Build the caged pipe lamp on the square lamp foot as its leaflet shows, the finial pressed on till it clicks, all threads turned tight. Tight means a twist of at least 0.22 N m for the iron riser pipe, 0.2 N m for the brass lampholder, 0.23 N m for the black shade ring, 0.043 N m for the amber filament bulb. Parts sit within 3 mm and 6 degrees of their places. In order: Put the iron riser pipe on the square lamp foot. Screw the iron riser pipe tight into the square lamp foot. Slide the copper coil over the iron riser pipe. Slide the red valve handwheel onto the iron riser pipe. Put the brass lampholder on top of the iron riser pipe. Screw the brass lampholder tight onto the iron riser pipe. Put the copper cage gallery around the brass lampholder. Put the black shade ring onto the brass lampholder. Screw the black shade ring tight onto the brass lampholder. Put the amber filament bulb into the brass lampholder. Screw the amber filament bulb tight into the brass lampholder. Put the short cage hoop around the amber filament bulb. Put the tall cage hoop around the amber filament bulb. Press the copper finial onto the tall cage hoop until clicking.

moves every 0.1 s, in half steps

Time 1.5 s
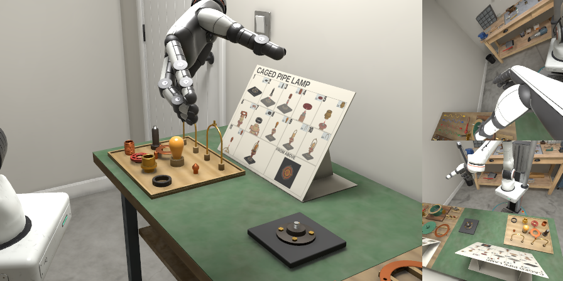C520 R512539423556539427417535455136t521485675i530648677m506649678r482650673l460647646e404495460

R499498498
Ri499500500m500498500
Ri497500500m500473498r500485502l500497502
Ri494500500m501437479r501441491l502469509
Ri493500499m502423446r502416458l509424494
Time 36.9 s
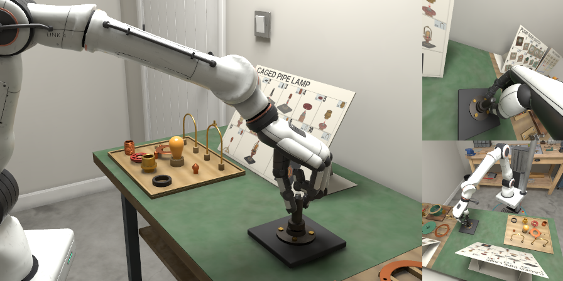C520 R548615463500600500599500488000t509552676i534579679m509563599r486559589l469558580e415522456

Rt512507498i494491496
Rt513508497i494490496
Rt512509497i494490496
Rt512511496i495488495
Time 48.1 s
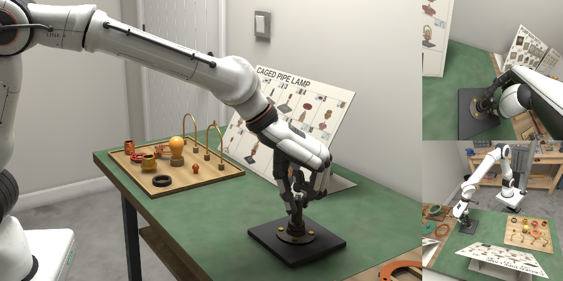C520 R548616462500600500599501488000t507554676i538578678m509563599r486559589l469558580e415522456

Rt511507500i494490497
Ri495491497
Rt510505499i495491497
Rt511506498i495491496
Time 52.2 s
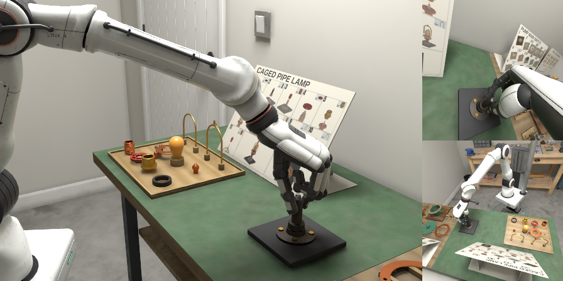C520 R548616463499600500599501488000t507554676i536578678m509563599r486559589l469558580e415523456

Rt510506499i495492497
Rt511506499i494492497
Rt513506498i494492496
Rt515507498i494492496
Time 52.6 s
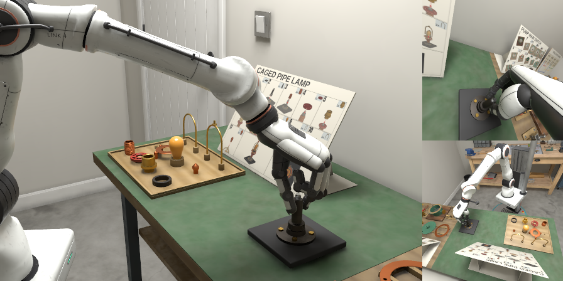C520 R548616463500600501599500488000t507552675i531580679m509563599r486559589l469558580e415522456

Rt516507498i494491496
Rt517508498i495490496
Ri496489496
Rt510509497
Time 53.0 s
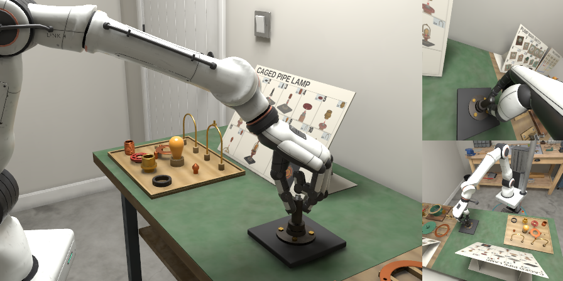C520 R548616462500600500599500488001t514550675i523582678m509563599r486559589l469558580e415522456

Rt508502499i499495498
Rt508494501i500503500
Rt507492501i500506500
hold
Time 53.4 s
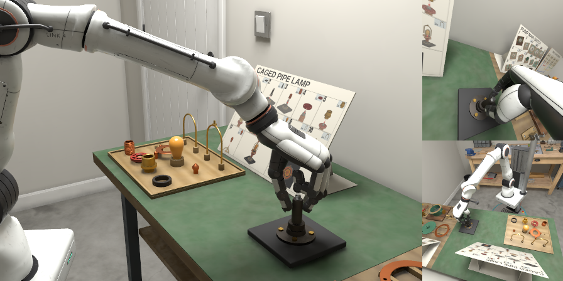C520 R548616462500600500599500488010t521543676i523587678m509563599r486559589l469558580e415522456

hold
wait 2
Rm500500501
Rt500501501i499502500m500499505r500499502l500499502
Rm499498506r499500503l501498504
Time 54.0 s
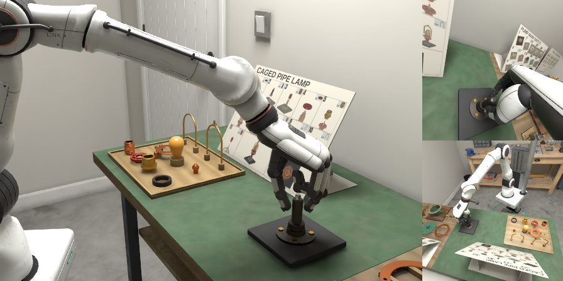C520 R548616462499600500599501488012t521542677i522589678m509562602r486559590l469557581e415522456

R497500499t501499501i499503500m499499505l501498504
R496502498504500499500t500493500i499508500r500500502l500500502
R498504497509500499500t500489500i499511500r500499502l500500501
R498508494515500497500
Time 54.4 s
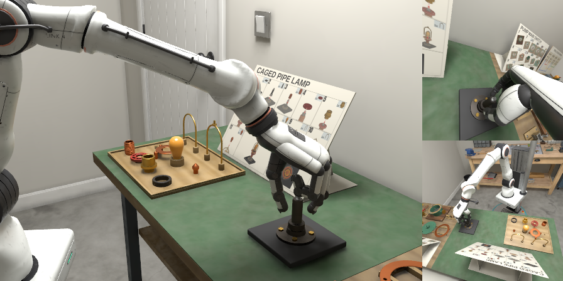C520 R548617462500600503599501488021t521536677i521596678m509562605r486558592l469556584e415522456

R498514494519500496500i500505500r500499501
R495518493520500498500r500499501
R495518493520500498500
R497522495521500495500
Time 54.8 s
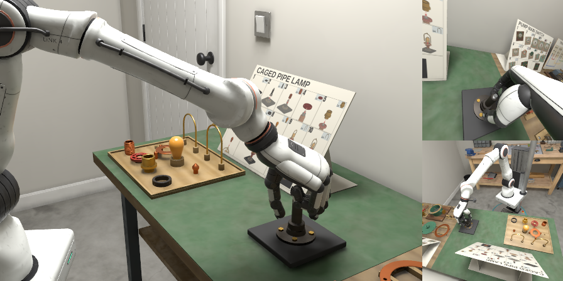C520 R548621462501598517599501488028t521532677i522601678m509562605r486557594l469556584e415523454

R495526493521500495500
R495524493518502498500
R497520495515502497500
R498512497
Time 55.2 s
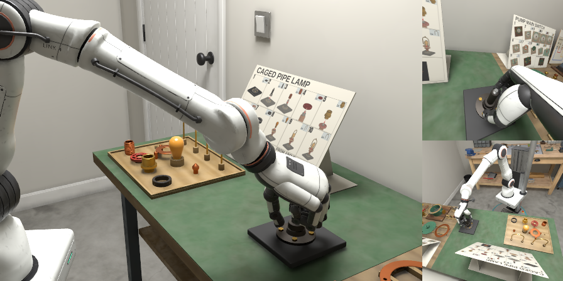C520 R547626462504595531599500488028t521531677i522601678m509562605r486557594l469556584e417523452

hold
hold
hold
R499498503
R501498504t501505500i500497500
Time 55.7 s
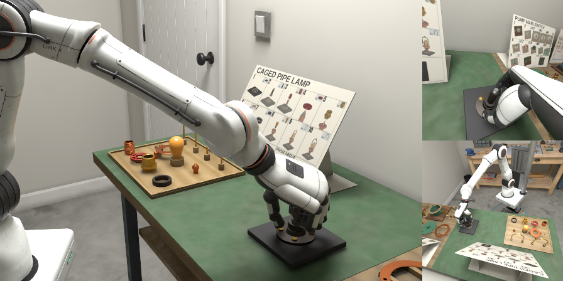C520 R547627462504595531599499488028t521531677i522601678m509562605r486557594l469556584e417523452

Rt501507500i500495500
Ri499495500
Rt500505500i499494500
Rt500505500i500494500
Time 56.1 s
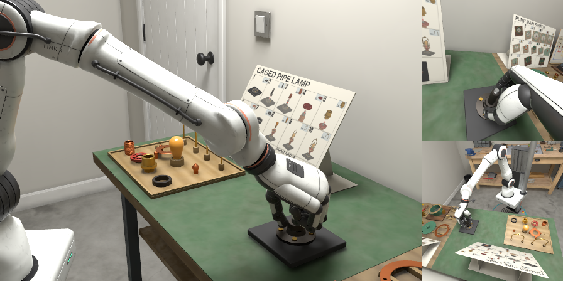C520 R548627462504595531599499488018t522539677i521595678m509562605r486557594l469556584e418523452

Rt499505500i500493500
Rt499501500i500493500
Rt500499500i501493500
Rt501512497i502489497m500500499r500500498l501500499
Rt502524493i503479492m500500496r500500496l501500496
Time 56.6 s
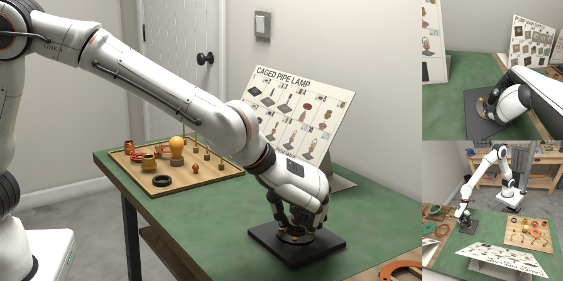C520 R548627462504595531599499488013t521541677i522589679m509562605r486557594l470556584e418523452

Rt503533489i504471488m500500495r500500496
R497498499500504500500m500500495r500500496l501501496
R497498499500508500500i505471489m500500495r500500496l501501496
R497498499500508500500m500500496r500501496
